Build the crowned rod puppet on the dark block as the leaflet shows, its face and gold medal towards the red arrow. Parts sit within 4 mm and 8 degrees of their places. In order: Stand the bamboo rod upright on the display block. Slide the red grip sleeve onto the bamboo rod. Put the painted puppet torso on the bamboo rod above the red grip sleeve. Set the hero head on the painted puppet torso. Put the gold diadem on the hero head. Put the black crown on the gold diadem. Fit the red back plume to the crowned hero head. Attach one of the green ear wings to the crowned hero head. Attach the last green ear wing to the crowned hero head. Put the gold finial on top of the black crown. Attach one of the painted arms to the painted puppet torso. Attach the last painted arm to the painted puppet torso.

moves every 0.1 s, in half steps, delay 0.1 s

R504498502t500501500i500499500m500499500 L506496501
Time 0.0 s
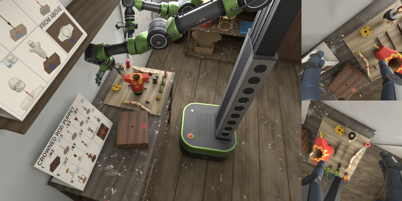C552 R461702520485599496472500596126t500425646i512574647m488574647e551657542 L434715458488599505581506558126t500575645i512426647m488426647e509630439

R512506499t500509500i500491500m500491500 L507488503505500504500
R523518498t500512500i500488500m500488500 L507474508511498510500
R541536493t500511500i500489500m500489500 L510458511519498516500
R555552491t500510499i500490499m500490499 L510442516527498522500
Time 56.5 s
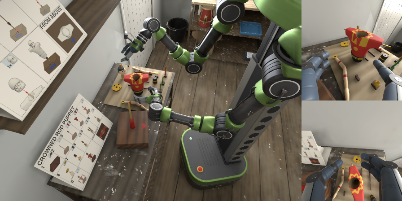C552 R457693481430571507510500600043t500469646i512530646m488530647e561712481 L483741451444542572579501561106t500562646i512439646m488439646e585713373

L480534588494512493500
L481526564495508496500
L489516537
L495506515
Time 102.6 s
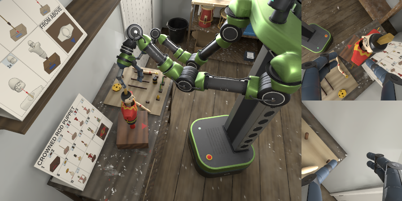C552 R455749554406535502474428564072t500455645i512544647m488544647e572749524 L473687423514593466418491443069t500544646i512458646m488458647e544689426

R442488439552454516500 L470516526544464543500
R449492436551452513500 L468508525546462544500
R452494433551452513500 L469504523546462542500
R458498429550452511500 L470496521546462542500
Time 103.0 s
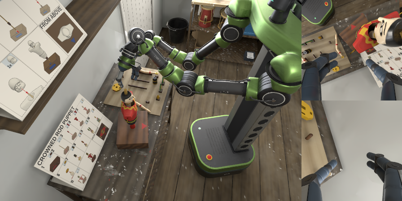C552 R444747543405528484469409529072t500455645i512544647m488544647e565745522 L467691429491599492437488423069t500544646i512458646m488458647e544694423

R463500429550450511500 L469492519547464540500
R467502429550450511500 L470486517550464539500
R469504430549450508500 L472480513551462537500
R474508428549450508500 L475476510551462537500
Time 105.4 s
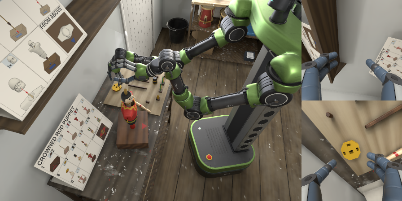C552 R432759491495598483580494440072t500455645i512544647m488544647e535720495 L460659411400493493493599508069t500544646i512458646m488458647e554723406

R502528496524478496500 L547506452565472507500
R504528497512488497500 L550510455566474505500
L553514459568474506500
L556518462569476504500
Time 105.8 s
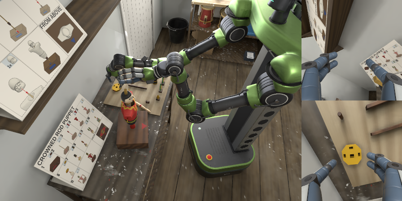C552 R433763491500600500589500454072t500455645i512544647m488544647e534719492 L468660402404496473483588545069t500544646i512458646m488458647e557727404

L556522467570478502500
L558528472569480500500
L559532477569480500500
L563536484570480498500
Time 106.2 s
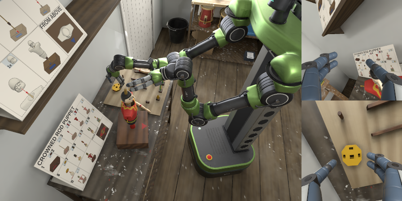C552 R433764491500600500589500455072t500455645i512544647m488544647e534719492 L478664396409508461473561575069t500544646i512458646m488458647e560731401

L562536490569482495500
L563536494568484492500
L561536498565486493500
L553532501554488493500
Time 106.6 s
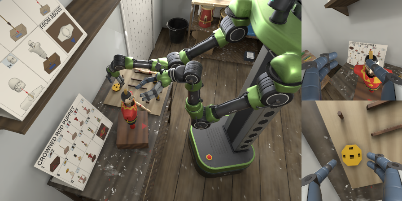C552 R433764491500600500589500455072t500455645i512544647m488544647e534719492 L489671394414528458465526590069t500544646i512458646m488458647e564735399

L539524501540490495500
L524512500524494496500
hold
hold
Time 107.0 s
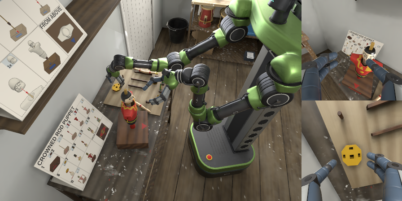C552 R433764491500600500589500455072t500455645i512544647m488544647e534719492 L496677394417542463460502591069t500544646i512458646m488458647e567737397

hold
R504516500
R504534500
R504546500
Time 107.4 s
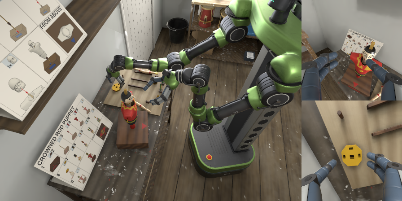C552 R433765491500600500589500455072t500455645i512544647m488544647e534719492 L497677394417543463459501591069t500544646i512458646m488458647e566737397

R502542501
R502528501
hold
hold
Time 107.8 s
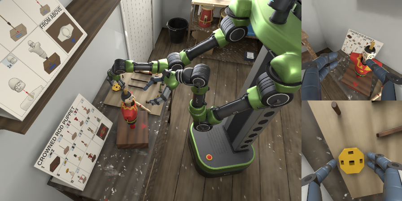C552 R433772491500600500589500455072t500455645i512544647m488544647e535720492 L496677394418543463459501591069t500544646i512458646m488458647e566737397

R504498500t500504500i500496500m500496500
Rt500505500i500495500m500495500
Rt500505500
Rt500505500i500495500m500495500
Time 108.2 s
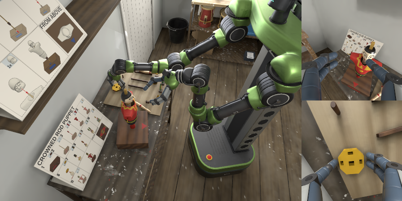C552 R433772491500600500589500455066t500459645i512541647m488542647e535720492 L497677394417543463459501591069t500544646i512458646m488458647e566737397

Rt500505500i500495500m500495500
Rt500505500i500495500m500495500
Rt500505500i500495500m500495500
Rt500499500i500499500m500495500
Rt500505499i500496499m500496499
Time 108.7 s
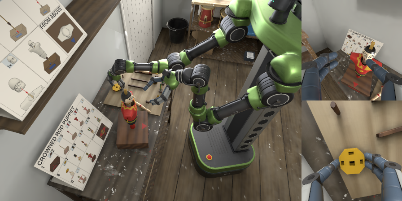C552 R433772491500600500589500455057t500463645i512537647m488537647e535720492 L497677394417543463459501591069t500544646i512458646m488458647e566737397

Rt500514497i500489498m500490498
Rt500524494i500483497m500484497
Rt500525493i500482496m500482496
R503494499t500525493i500480496m500480496
R503482499
R503468499
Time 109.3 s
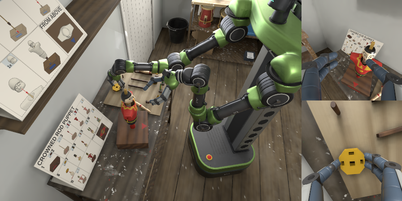C552 R433773491500600500589500455053t500466645i512536646m488536646e535720492 L496677394418543463459501591069t500544646i512458646m488458647e566737397

R503458499
R503458499
R502470501
hold
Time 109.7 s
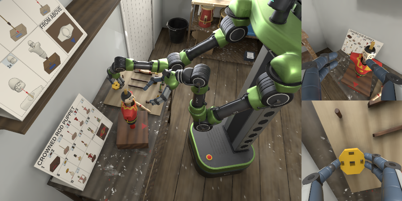C552 R433767491500600500589500455053t500466645i512536646m488536646e535720492 L497677394417543463459501591069t500544646i512458646m488458647e566737397

hold
R503498499
hold
R504496497499502502500
R502484487491512500500
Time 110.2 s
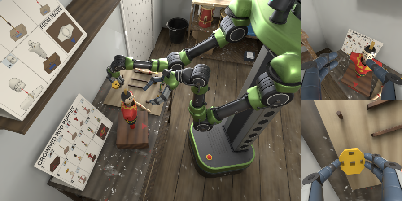C552 R433765491500600500589500455053t500466645i512536646m488536646e534720492 L496677394418543463459501591069t500544646i512458646m488458647e566737397

R500468476482524500500
R497448463471538501500
R498438453462548502500
R497430445455556501500
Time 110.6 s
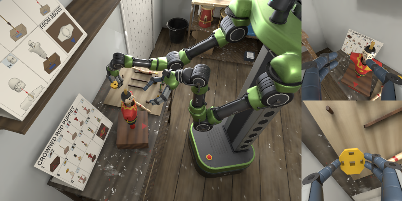C552 R432759486498599488581494441053t500466645i512536646m488536646e533718492 L496677394418543463459501591069t500544646i512458646m488458647e566737397

R498428444454558498500
R498426444454558498500
R498426444456558499500
R500428445456558499500
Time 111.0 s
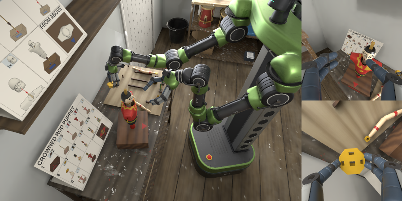C552 R431746475489592463555474421053t500466645i512536646m488536646e531713491 L496677394417543463459501591069t500544646i512458646m488458647e566737397

R501428443453558500500
R499428442453558500500
R500430440453558500500
R500428440453558500500
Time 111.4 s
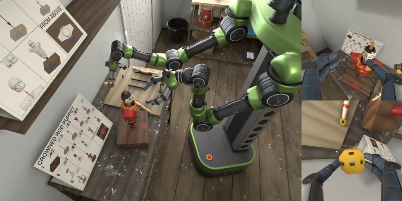C552 R431734465472579445525451416053t500466645i512536646m488536646e530713490 L497677394418543463459501591069t500544646i512458646m488458647e566737397

R501430441454556498500
R501430441454556498500
R500430440456558499500
R501430438455558501500
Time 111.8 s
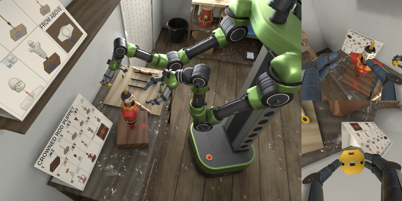C552 R430722455454565439500431427053t500466645i512536646m488536646e531714488 L497677394418543463459501591069t500544646i512458646m488458647e566737397

R500428440455558501500
R501428438453558500500
R501428438453558500500
R500430436453558500500
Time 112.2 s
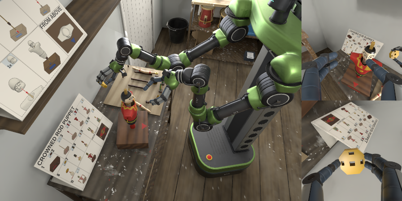C552 R429708443430547446475413457053t500466645i512536646m488536646e533715483 L497677394418543463459501591069t500544646i512458646m488458647e566737397

R499428437453558500500
R499428437455558501500
R499428437455558501500
R501430436456558499500
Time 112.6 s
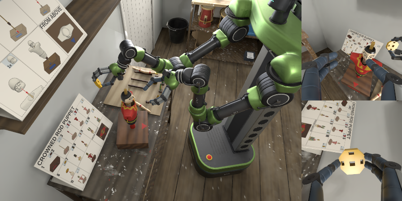C552 R428695432413534464466406494053t500466645i512536646m488536646e534714474 L497677394418543463459501591069t500544646i512458646m488458647e566737397

R505430438455558496500
R513434440456558490500
R522438444459558485500
R532446451461556475500
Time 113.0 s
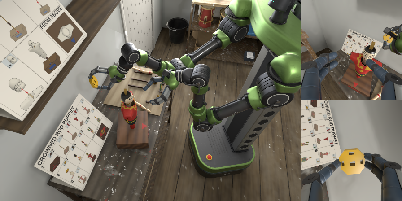C552 R429683421406531488467411532053t500466645i512536646m488536646e535707464 L497677394418543463459501591069t500544646i512458646m488458647e566737397

R540452457464554468500
R550460464466550460500
R558468470467546453500
R561472474469544450500
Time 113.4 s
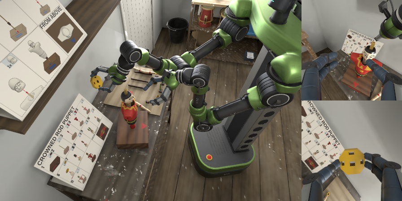C552 R436676414414550510466428561053t500466645i512536646m488536646e534693454 L497677394417543463459501591069t500544646i512458646m488458647e566737397

R562474476469542448500
R562474476469542448500
R564476477468542447500
R563476479468542447500
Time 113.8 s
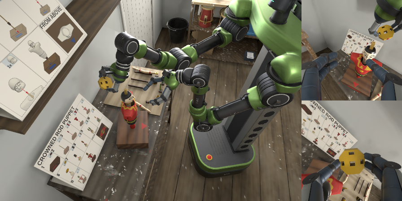C552 R446672410435574518465450579053t500466645i512536646m488536646e533677450 L497677394417543463459501591069t500544646i512458646m488458647e566737397

R563476479468542447500
R560476480469542448500
R560478480469542448500
R558482481470540452500
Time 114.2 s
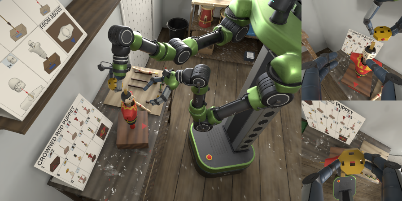C552 R459668405471595514478480596053t500466645i512536646m488536646e532663451 L497677394417543463459501591069t500544646i512458646m488458647e566737397

R552490485473534458500
R536512490481524469500
R522528495489514481500
R512528499
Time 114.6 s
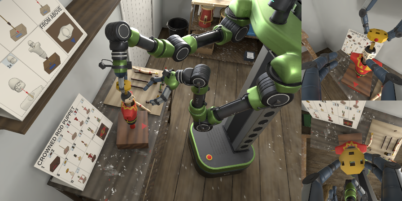C552 R467668402495600503494496600053t500466645i512536646m488536646e531660453 L497677394417543463459501591069t500544646i512458646m488458647e566737397

hold
hold
R504498502500500500500
hold
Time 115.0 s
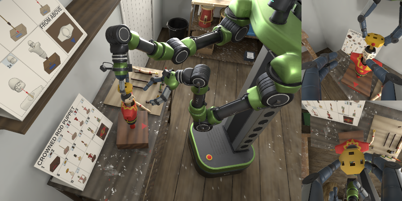C552 R468671401498600501497499600053t500466645i512536646m488536646e530665454 L497677394417543463459501591069t500544646i512458646m488458647e566737397

R501498503
R500498504
R498500508499502497500
R499502506
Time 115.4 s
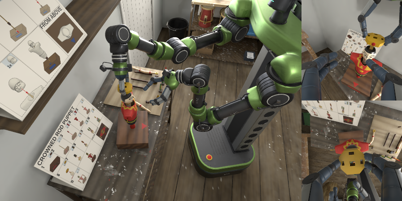C552 R468671402499600501497499600053t500466645i512536646m488536646e530664454 L497677394417543463459501591069t500544646i512458646m488458647e566737397

R500506504
R502506501
R504508502
R504508502
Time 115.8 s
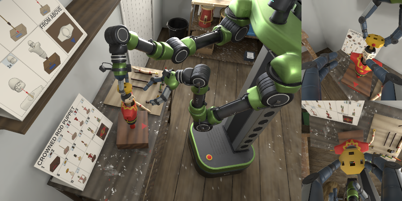C552 R467672402500600501497499600053t500466645i512536646m488536646e530664454 L497677394418543463459501591069t500544646i512458646m488458647e566737397

R504510502
R501510503
R501512503
R501510503
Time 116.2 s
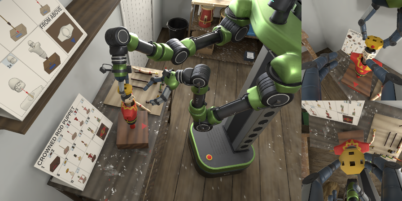C552 R467674402500600501497499600053t500466645i512536646m488536646e530666454 L497677394417543463459501591069t500544646i512458646m488458647e566737397

R504510502500498500500
R504510502
R504510502
R502510501
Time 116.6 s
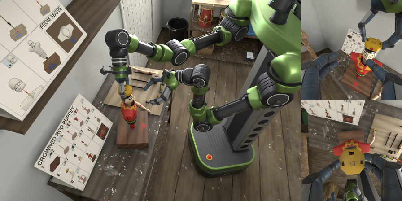C552 R467677402500600501497499600053t500466645i512536646m488536646e530668454 L497677394417543463459501591069t500544646i512458646m488458647e566737397

R502510501
R502512501t500523494
R502512501
R502512501500498500500
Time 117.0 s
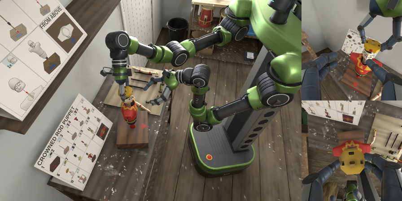C552 R467679402500600501497499600053t500466645i512536646m488536646e530670454 L497677394417543463459501591069t500544646i512458646m488458647e566737397

R503510504
R503506504
hold
hold
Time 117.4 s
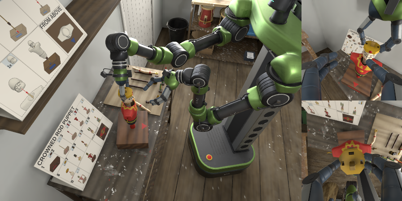C552 R467680402500600501496499600053t500466645i512536646m488536646e530671454 L497677394417543463459501591069t500544646i512458646m488458647e566737397

Rt500518496i500484497m500485497
Rt500506499i500495499m500495499
Rt500499500i500501500m500501500
Rt500498500i500502500m500502500
Rt500497500i500503500m500503500
Rt500496500i500504500m500504500
Rt500490500i500508500m500508500
Ri500506500m500506500
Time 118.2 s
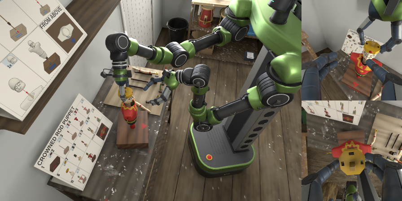C552 R467681402500600501496499600060t500462645i512539646m488539646e530671454 L496677394418543463459501591069t500544646i512458646m488458647e566737397

Rt500494500
Rt500498501
R504494502
R504474502
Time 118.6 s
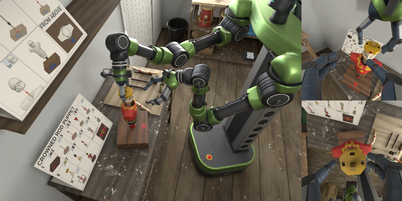C552 R467681402500600501496499600074t500454645i512545646m488545646e530671454 L497677394417543463459501591069t500544646i512458646m488458647e566737397

R498452504499500502500 L502502505t500496500i500504501m500504500
R482448516498500510500 L506514520499506497500t500489500i500511501m500511500
R461462535497498521500 L507528541499510493500t500494499i500505500m500505499
R449488560494496531500 L510546567501516489500t500498500m500502500
